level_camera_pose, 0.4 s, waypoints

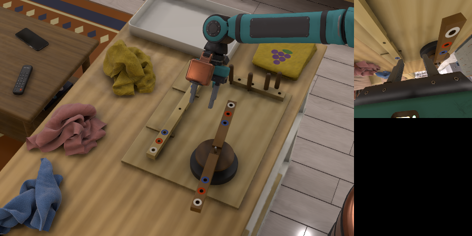R 95 1237 1138, -23 79 -57, 93 0 -37, 50. Camera 1348, 1 76 65, 100 -2 0
R524809535477579443593500463050

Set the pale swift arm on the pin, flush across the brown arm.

R513818554474579445590500457050
